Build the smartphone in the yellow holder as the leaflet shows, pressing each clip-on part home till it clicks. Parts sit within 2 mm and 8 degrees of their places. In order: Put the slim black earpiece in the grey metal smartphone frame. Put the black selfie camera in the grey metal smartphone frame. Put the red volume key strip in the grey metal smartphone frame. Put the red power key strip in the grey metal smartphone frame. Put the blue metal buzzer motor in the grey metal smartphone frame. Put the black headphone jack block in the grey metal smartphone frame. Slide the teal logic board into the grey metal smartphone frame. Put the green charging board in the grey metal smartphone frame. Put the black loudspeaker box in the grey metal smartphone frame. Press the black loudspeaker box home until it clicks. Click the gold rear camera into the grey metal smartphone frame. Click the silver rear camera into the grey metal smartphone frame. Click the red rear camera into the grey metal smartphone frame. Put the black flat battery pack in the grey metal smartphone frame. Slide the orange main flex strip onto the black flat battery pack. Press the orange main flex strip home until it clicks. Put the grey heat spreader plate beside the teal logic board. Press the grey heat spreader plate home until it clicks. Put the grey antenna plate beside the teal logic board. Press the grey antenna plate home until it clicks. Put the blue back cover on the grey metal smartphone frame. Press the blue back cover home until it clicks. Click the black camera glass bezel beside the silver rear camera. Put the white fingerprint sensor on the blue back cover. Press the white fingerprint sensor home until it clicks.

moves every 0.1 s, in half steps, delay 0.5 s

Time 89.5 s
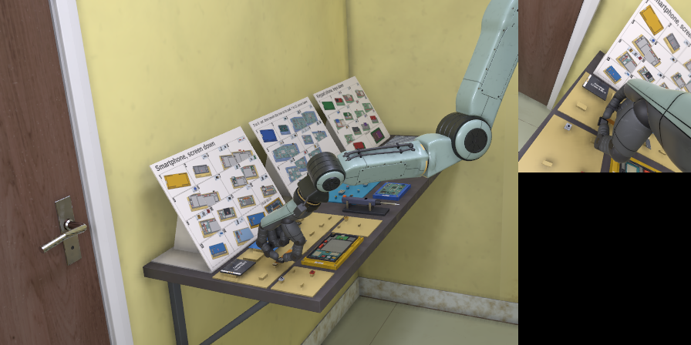C517 R502652584500600500419500558004t522539628i524571630m508553577r487550569e613588591

R579504556
R572506552
R561506542
R548506534
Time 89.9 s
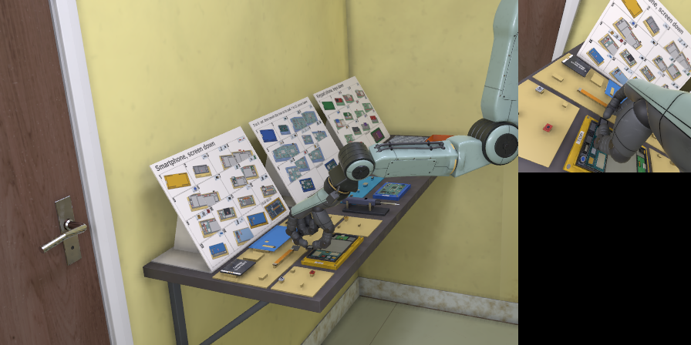C517 R521651597500600500419500558004t522539628i524571630m508553577r487551569e634594597

R532508524
R521508515
hold
R502502501
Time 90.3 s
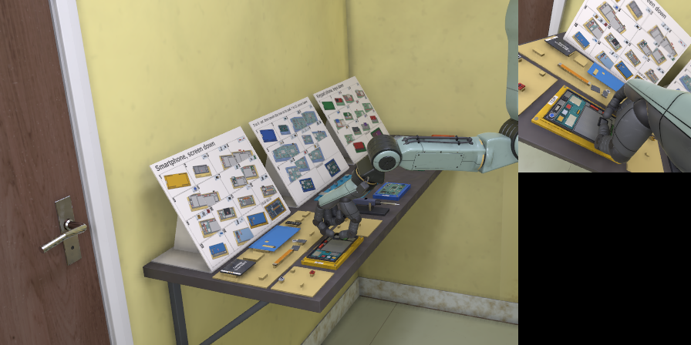C517 R539652609499600499418500557004t522539628i524571630m508553577r487551569e652595600

hold
hold
R500502500501502498500
R500504500501504498500
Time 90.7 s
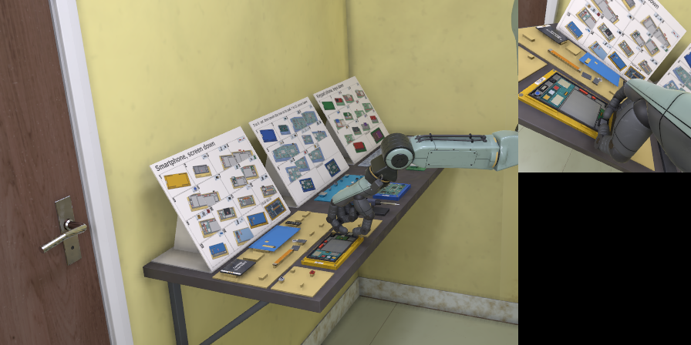C517 R547653615499600500418500557004t522539628i524571630m508553577r487551569e660594599

R500506500500504500500
hold
R500502500
hold
hold
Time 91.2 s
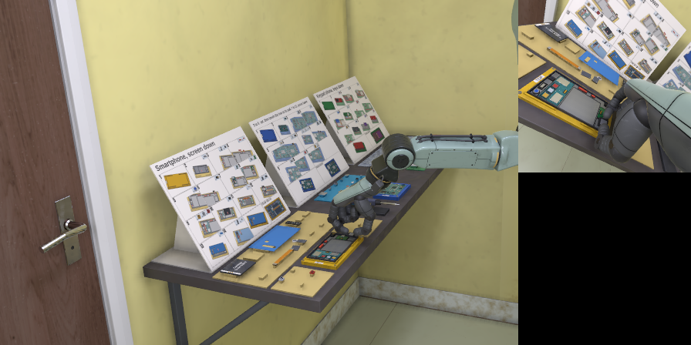C517 R547654615501600500419500558004t522539628i524571630m508553577r487551569e660594599

hold
Rt500502499i500498499
Rt499500500i500499500
Rt500499500i500501500
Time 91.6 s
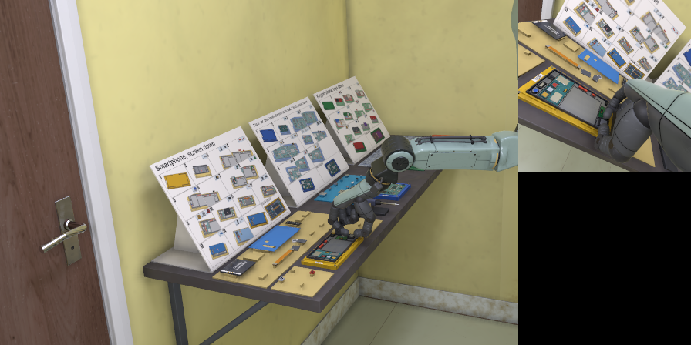C517 R547655615500600500420500559004t522539628i524571630m508553577r487551569e660594600

hold
Rt501498500i500502500m500500501r500500501
Rt500499500i499503500m500499505r500499505
Rm500500507r500499506
Rm500500507r500499507
Ri500501500m500500506r500499506
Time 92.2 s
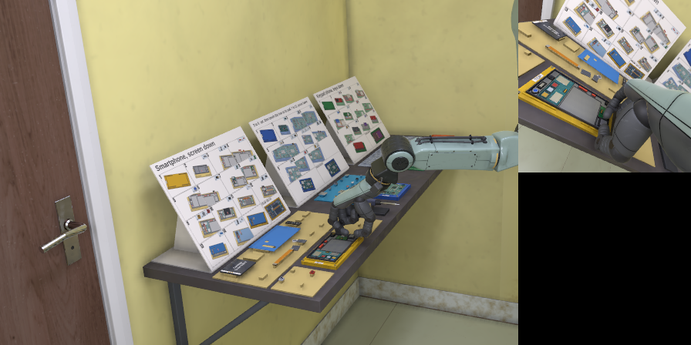C517 R547655615500600500420500559005t522539628i524571630m508553577r487551569e660594600

Rm500500503
Rm500500502
Rm500500502r500500501
hold
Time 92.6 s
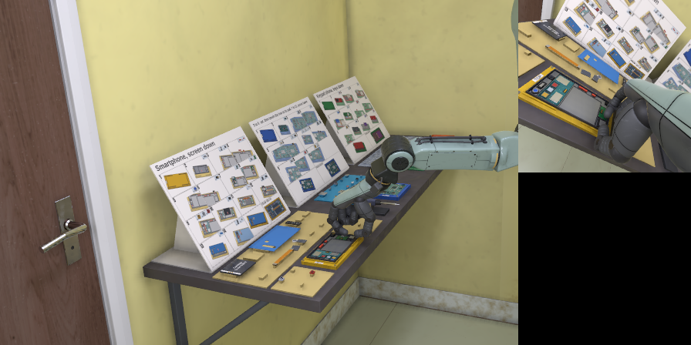C517 R547655615500600500420500559007t522537628i524574630m508553583r487549574e660594600

R500498500
R500494500
R500494500
hold
R502502499
Rt500503500i500497500
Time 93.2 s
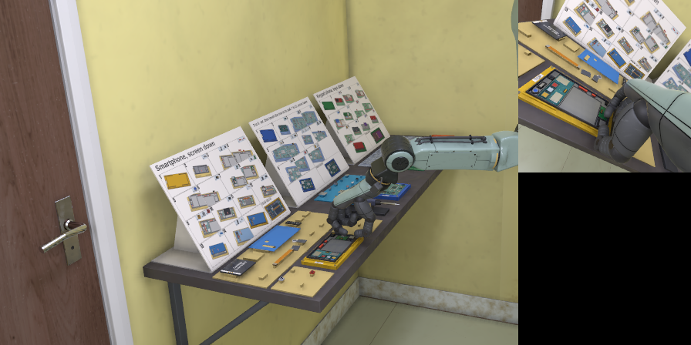C517 R547655615500600500420500559008t522537628i524575631m508553589r487549580e660594600

R500500500t500504500i500495500
Rt500504500
Ri500497500
Rt500502500
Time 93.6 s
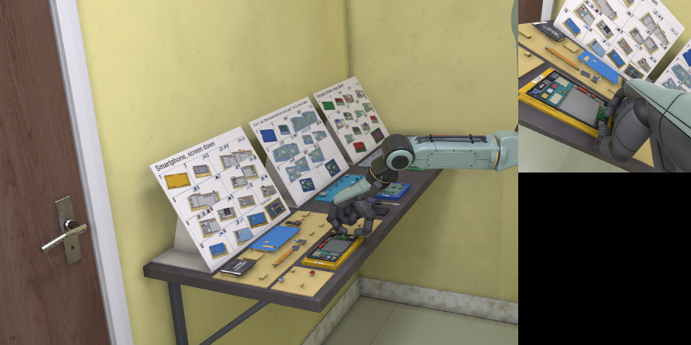C517 R547654615500600500420500559008t522537628i524575631m508553589r487549580e660594600

Rt500499500
Rt501501499i501496499m500500498r500500498
Rt500502500i500499500m499500501r500499500
Ri500498499m499500500r500500499
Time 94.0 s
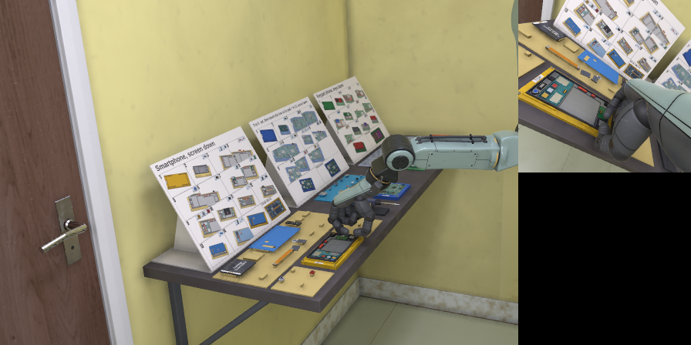C517 R547654615500600500420500559002t522541628i524571631m508553589r487549580e660594600

Rt500501501i500502501m500500501r500500501
Ri500501500
hold
hold
R500504500
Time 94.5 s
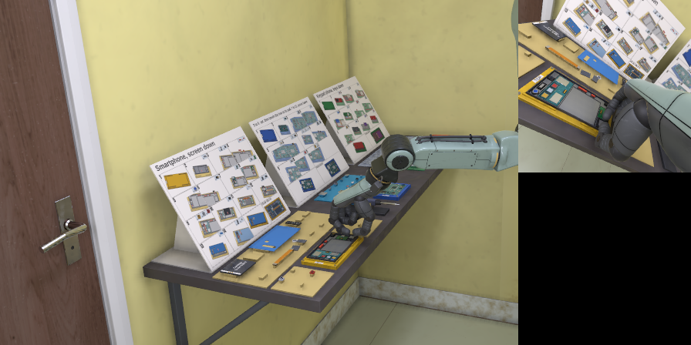C517 R547654615500600500420500559000t522543628i525568630m508553588r487548579e660594600

R500506500
R500504500
R500504500
R500504500
R500504500
R500502500500508500500
